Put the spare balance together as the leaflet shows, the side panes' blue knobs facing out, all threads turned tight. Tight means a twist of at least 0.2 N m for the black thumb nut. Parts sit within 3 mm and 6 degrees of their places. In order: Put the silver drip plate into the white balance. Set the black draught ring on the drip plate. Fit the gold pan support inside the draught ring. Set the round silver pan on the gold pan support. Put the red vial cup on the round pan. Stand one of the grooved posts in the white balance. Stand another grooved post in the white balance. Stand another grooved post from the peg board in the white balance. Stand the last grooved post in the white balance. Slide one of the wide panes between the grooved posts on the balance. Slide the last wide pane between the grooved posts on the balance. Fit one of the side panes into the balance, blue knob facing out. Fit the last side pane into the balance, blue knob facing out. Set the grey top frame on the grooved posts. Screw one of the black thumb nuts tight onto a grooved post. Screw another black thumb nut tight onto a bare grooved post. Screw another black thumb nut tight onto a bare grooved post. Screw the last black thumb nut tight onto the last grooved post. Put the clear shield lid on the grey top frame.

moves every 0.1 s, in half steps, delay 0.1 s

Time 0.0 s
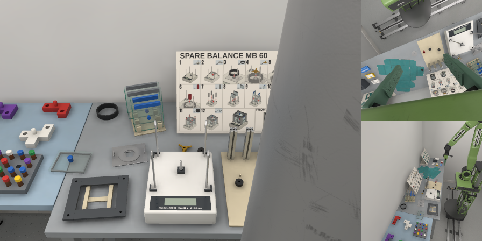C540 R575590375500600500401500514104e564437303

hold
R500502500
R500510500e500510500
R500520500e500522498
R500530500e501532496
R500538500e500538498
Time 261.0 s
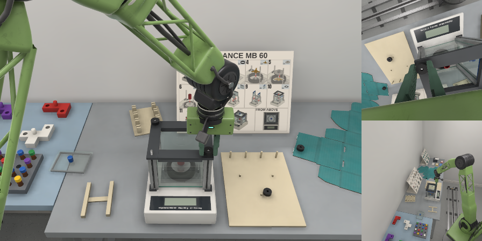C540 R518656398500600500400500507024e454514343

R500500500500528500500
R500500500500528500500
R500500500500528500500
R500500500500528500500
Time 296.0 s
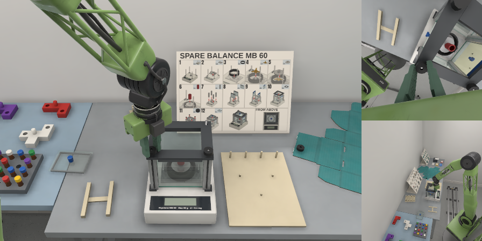C540 R480656399500600500581500558024e439504336

R498502500500582500500
R498502502500582500500
R498502502500582500500
R498502500500570500500
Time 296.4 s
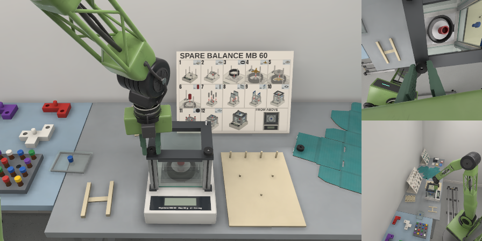C540 R480656399500600500600500501024e439504336

R498502500500538500500
R500502500500512500500
hold
hold
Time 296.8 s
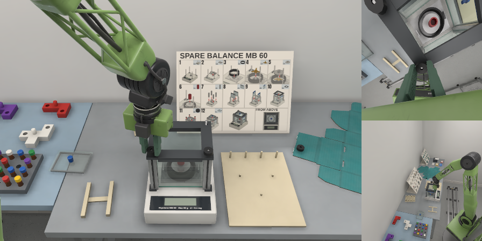C540 R480656399500600500595500469024e439504336

R498502502500484500510
R498502502500466500509
R500502500500442500500
R500500500500426500500
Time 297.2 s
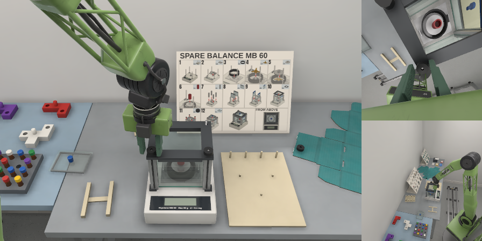C540 R480656399500600500600500492034e439504336

R500498500500418500500
R500500500500416500500
R502500498500416500500
R500500500500416500500
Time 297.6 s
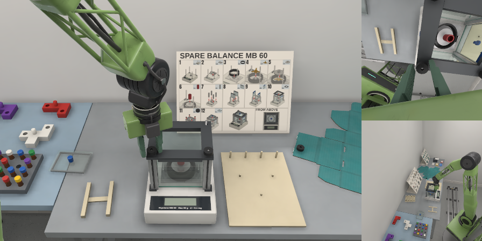C540 R480656399500600500590500544033e439504336

R500500500500418500500
R500500500500418500500
R500500500500416502500
R500500500500416500500
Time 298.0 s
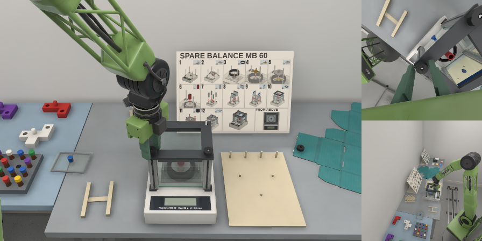C540 R480656399500600500541500591033e439504336

R500500500500416500500
R500500500500416500500
R500500500500418500500
R500500500500418500500
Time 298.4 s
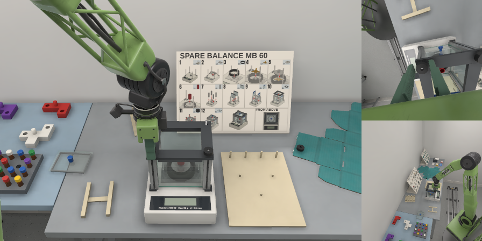C540 R480656399500600500488500599033e439504336

R500500500500416500500
R500500500500416500500
R500500500500416500500
R500500500500418500500
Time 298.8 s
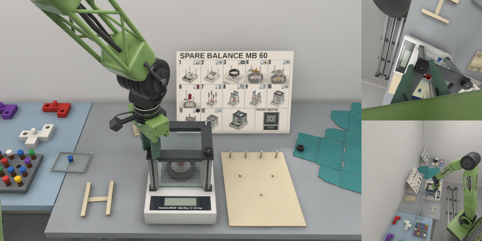C540 R480656399500600500427500569033e439504336

R500500500500418500500
R500500500500416500500
R500500500500416500500
R500500500500416500500
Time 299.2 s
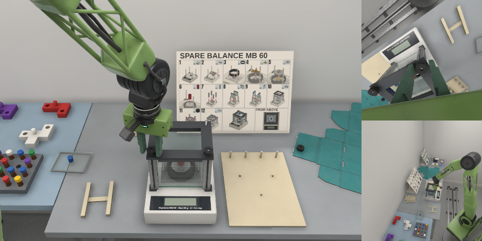C540 R480656399500600500402500522033e439504336

R500500500500416500500
R500500500500418500500
R500502500500418500500
R500500500500416500500
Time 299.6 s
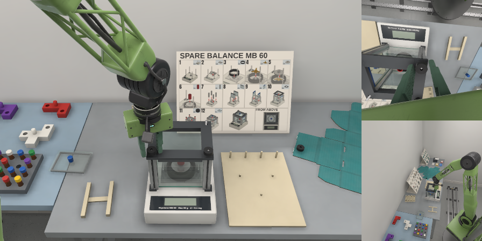C540 R480656399500600500408500461033e439504336

R500500500500416500500
R500500500500416500500
R500500500500416500500
R500500500500418500500
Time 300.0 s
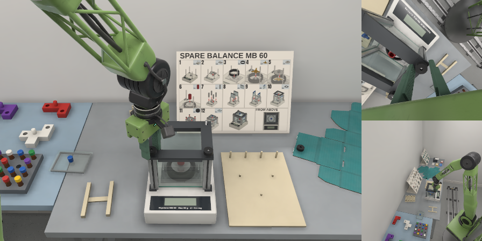C540 R480656399500600500448500415033e439504336

R500500500500418500500
R500500500500416500500
R500500500500416500500
R500500500500416500500
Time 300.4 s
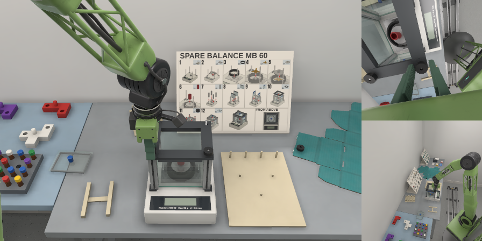C540 R480656399500600500507500400033e439504336

R500500500500418500500
R500500500502418500500
R500500500502438500500
R500500500500470500500
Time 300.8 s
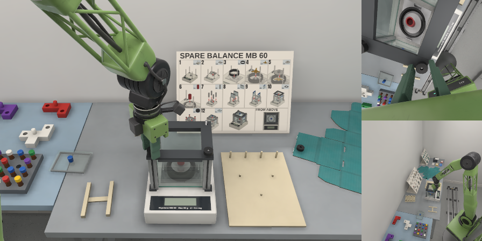C540 R480656399500600500564501423033e439504336

hold
R500500500500500500483
hold
hold
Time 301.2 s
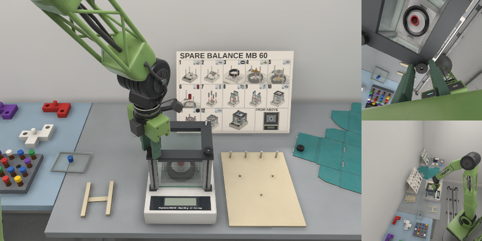C540 R480656399500600500567500426025e439504336

hold
hold
hold
hold
R500500500500522500500
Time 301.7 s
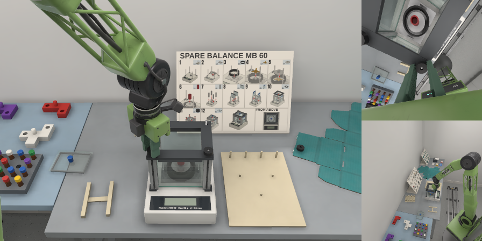C540 R480656399500600500567500426024e439504336

R500500500500554500500
R500500500500576500500
R500500500500582500500
R500500500500582500500
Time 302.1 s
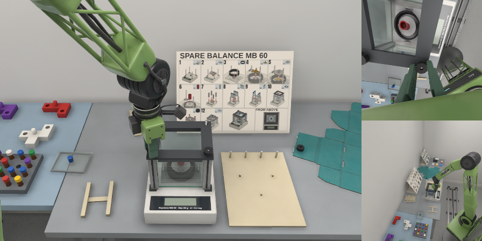C540 R480656399500600500532500405024e439504336

R500500500500582500500
R500500500500582500500
R500500500500582500500
R500500500500582500500
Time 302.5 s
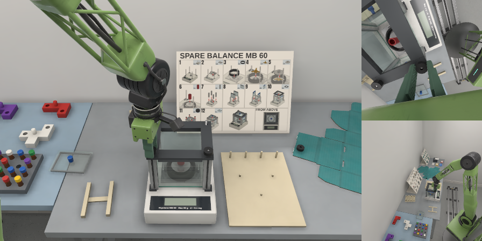C540 R480656399500600500472500404024e439504336

R500500500500582500500
R500500498500584500500
R500500498500584500500
R500500498500582502500
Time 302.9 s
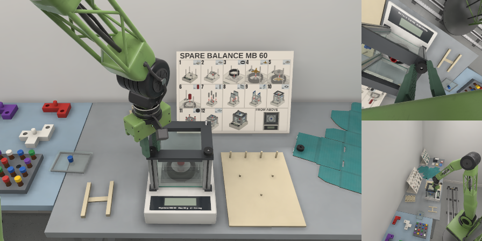C540 R480656399500600500417500444024e439504336

R498500498500582502500
R498500498500582500500
R498500498500582500500
R498500498500582502500
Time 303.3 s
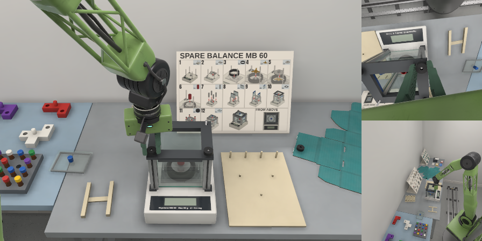C540 R480656399500600501400500493024e439504336

R498500498500582502500
R498500498500582502500
R498500498500584502500
R498500498500584502500
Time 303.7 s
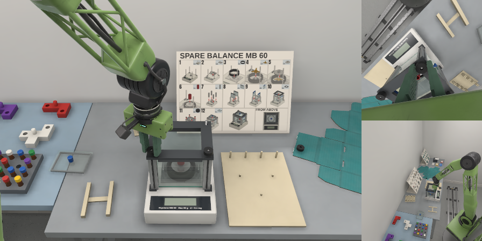C540 R480656399500600500419500558024e439504336

R498500498500582502500
R498500500500582502500
R498500500500582502500
R498500500500582500500
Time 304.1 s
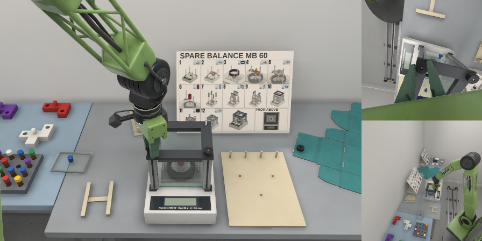C540 R480656399500600500460500591024e439504336

R498500500500582500500
R498500500500582500500
R498500500500582500500
R498500500500584500500
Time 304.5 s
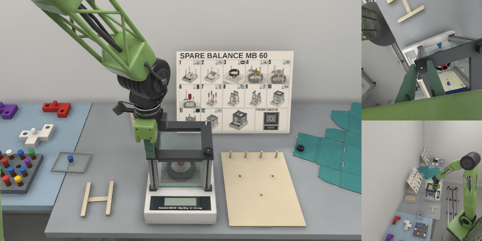C540 R480656399500600500519500598024e439504336

R498500500500584500500
R498500500500582500500
R498500502500582500500
R498502502500582500500
